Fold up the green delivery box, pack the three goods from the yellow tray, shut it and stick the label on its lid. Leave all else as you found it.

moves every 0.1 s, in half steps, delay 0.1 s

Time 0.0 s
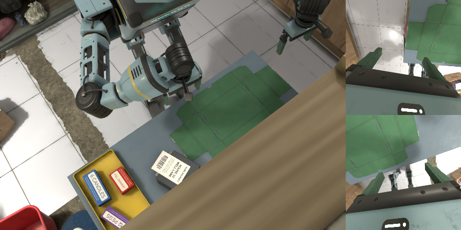C565 R490740379499600500412499453110e422718365 L593739427500600500412500452110e609717494

hold
R500494500 L500494500
R500480500e498478502 L500480500e500476504
R500462500e498462504 L500462500e498462504
R500452500498500500500e499456506 L500450502498500500500e496458502
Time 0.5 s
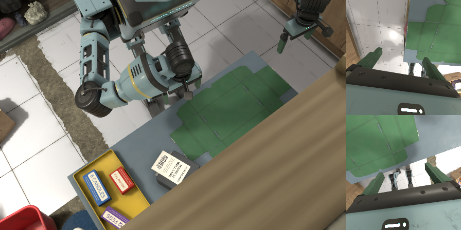C565 R490736379499600500412499453110e422714365 L593734427500600500412500452110e608713494

R500452502e501456506 L500452500e496458500
R500456500e497458506 L500458500e496458500
R500460500e497460506 L498460500e496458500
R500464500e497460506 L500462500e496458502
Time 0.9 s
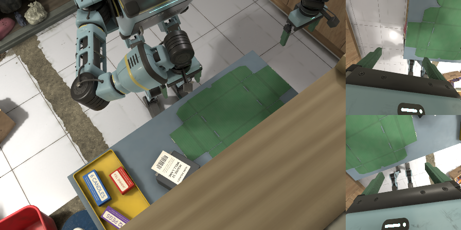C565 R489726379499600499412499453110e422704367 L593724427500600500412500452110e607704494

R500474500e495466506 L500474500e496462504
R500492498502500500500 L500492500502500500500e498480502
L502502498
hold
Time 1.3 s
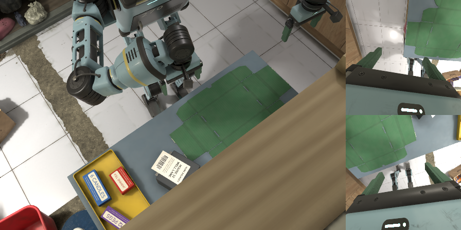C565 R489723379499600500412499453110e422700367 L593721427500600501412500452110e607699495

L500496500
hold
B499499501
B493495511
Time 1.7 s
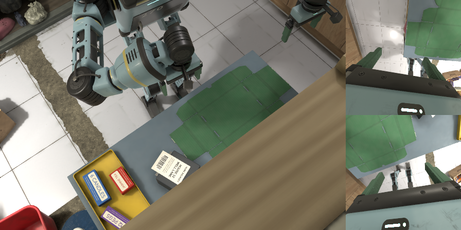C565 R490723379499600500412499453110e422700367 L593721427500600501412500452110e607699495

B483487528
B473478545
B468474552
B470476549
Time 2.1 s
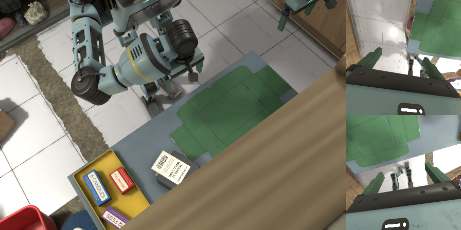C565 R491722388499600500418499443110e425700369 L588721448500600500419500442110e594699517

B477482537
B489491519
hold
hold
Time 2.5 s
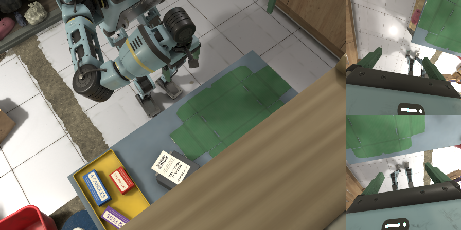C565 R491722393499600500422499437110e427700369 L583721460500600500423500436110e585699529

hold
hold
hold
hold
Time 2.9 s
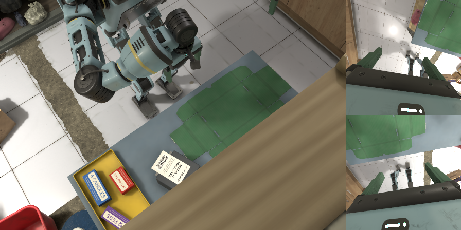C565 R491722393499600500422499437110e427700369 L584721460500600500423500437110e585699529

hold
hold
L496500498500500502500
L493504493498500504500
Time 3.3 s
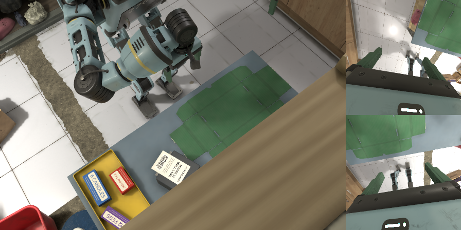C565 R491723393499600500422499437110e427700369 L583721459499600500423500437110e585699529

L487508488497498508500
L480510484494498513500
L472512477492496517500e500500500
L467512474492496521500
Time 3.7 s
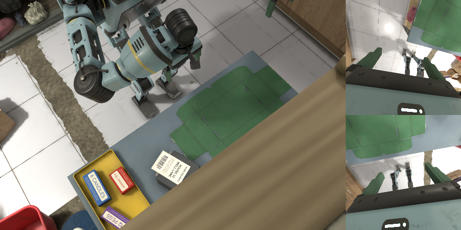C565 R491723393499600500422499437110e427700369 L579723456491599496424490435110e585700528

L459510469491494525500
L454512463490492531500e499510488
L448510460490490535500e499508490
L442506457490486539500e501508494
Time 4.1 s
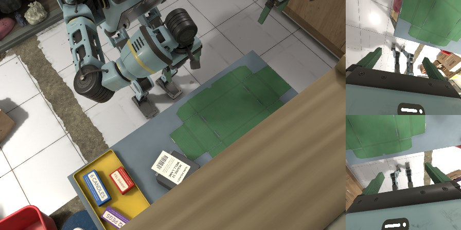C565 R491722393499600500422499437110e427700369 L569725448469594488432470433110e585702526

L439502455491482543500e499516488
L437492451493480547500e499514490
L438484445492478553500e499512492
L442480443495474558500e499518490
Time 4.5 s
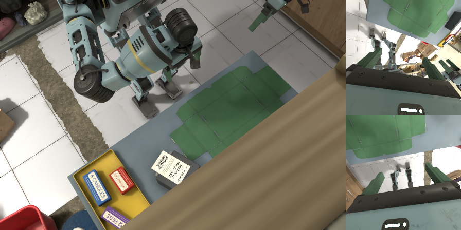C565 R491723393499600500422499437110e427700369 L556724437441577476458446427110e585705523

L447470438499470562500e497520488
L455462433501466564500e497520488
L468454428503464567500e498520486
L483446422504460569500e496524481
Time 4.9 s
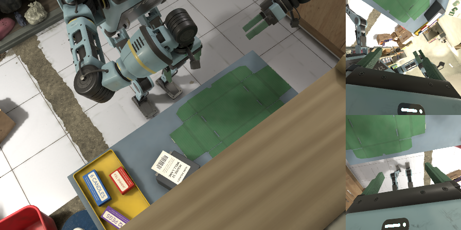C565 R491723393499600500422499437110e427700369 L546716422420543459506437422110e584709520

L497442417506458571500e496520483
L516444415510458572500e496514485
L536454413514456574500e494520479
L554464412518454576500e494520481
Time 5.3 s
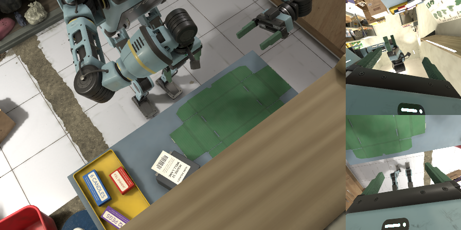C565 R491722393499600500422499437110e427700369 L549704404424504435559461429110e583712516

L570482415523452577500e494520481
L582502419527452578500e494518483
L593524424531452578500e492520481
L596550430535452578500e490526481
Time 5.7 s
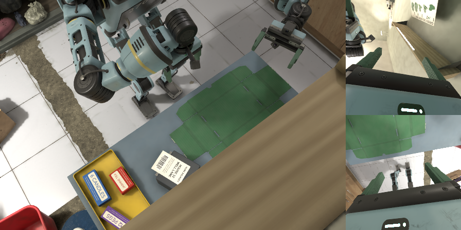C565 R491722393499600500422499437110e427700369 L566704386457484411587519454110e582716511

L597574443537452579500e492520481
L594598454541452579500
L584618467544454577500
L573636480546456576500
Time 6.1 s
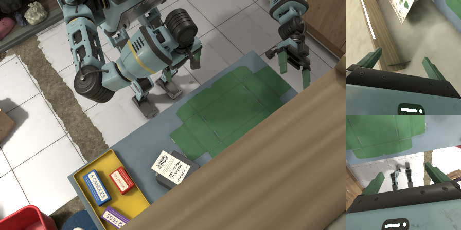C565 R491723393499600500422499437110e427700369 L586724376497499400567575497110e580721507

L555640496546458570500e490518481
L536628504547460562500e490512479
L514594504545468549500e491498473
L500554502540474535500e492486467
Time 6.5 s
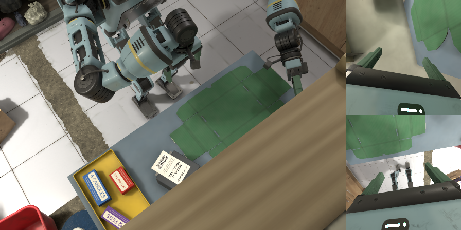C565 R491723393499600500422499437110e427700369 L595750375517535408521590538110e578723502

L492530503537478526500
L485520506536482522500
L487516513536482520500
L494514521534480520500
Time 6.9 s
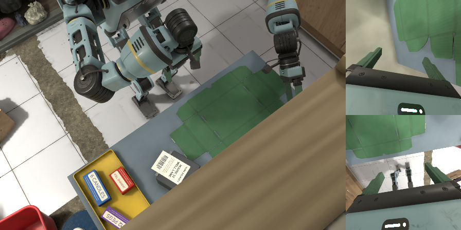C565 R491723393499600500422499437110e427700369 L592756377521562424498578563110e576718495

L503510530532478520500
L512506538530476518500
L513502542528474517500
L511498542526474517500
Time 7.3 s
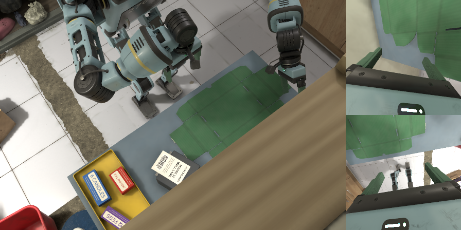C565 R491723393499600500422499437110e427700369 L594757384522580444475560576110e575713492

L507496541524476515500
L504494539523480515500
L502494536521482512500
L500490532519484510500
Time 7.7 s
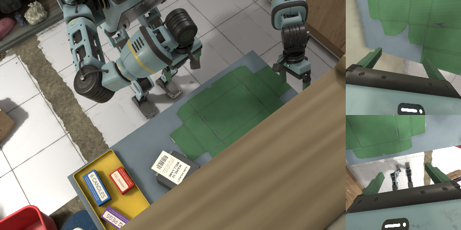C565 R491723393499600500422499437110e427700369 L595756393520590462456543579110e575710490

L499492528517486510500
L497492524515488508500
L498492520511490505500
L496494518509492505500
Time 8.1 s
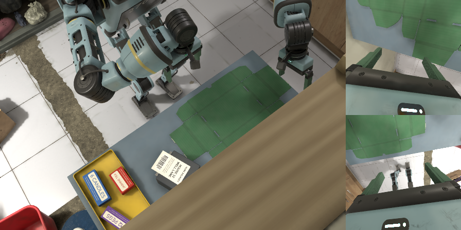C565 R491723393499600500422499437110e427700369 L594754398518595474447532578110e574707489

L498496514508494505500
L499496508
hold
hold
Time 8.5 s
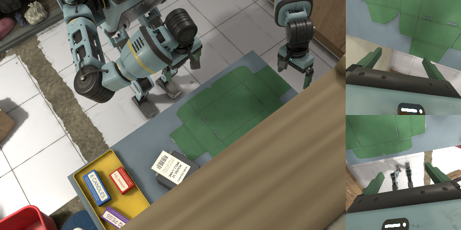C565 R491723393499600500422499437110e427700369 L594753400516596477444528578110e574707489

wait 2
R500500502502500500500
R501502506506500499500
R503504512508500499500
R504504517512500497500e498500500
R505504523516502498500e496498500
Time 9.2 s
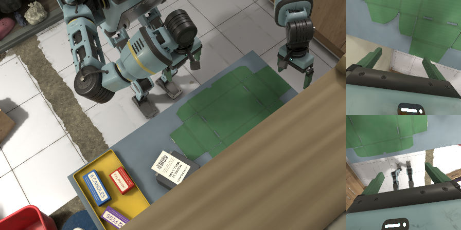C565 R492723395500600505422503437110e427701369 L594753400516596477444528578110e574707489

R505504529520502498500e492500497
R508504533525502497500e492504497
R508500537529504495500e490506497
R509496541531506495500e494506499
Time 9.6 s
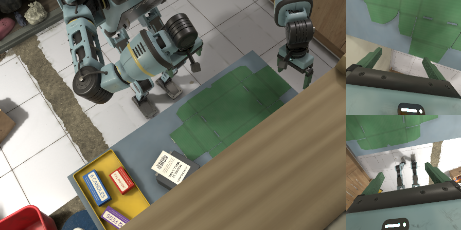C565 R493724401503598521421515440110e425701369 L594754400516596477444528578110e575707489

R509494545535506496500e494508499
R511486549541508497500e488508497
R513480550545510497500e488508497
R514472550547514497500e490508499
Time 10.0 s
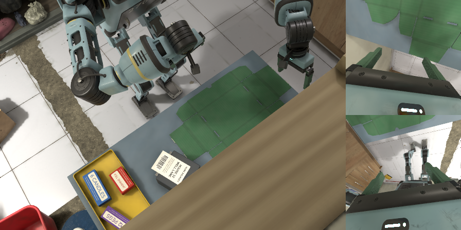C565 R495722412507588547419532451110e423703368 L594754400516596477444528578110e574707489

R517462548549516497500e488510499
R519456544552518500500e484512496
R524448537556520502500e486510496
R527436529560524505500e484512498
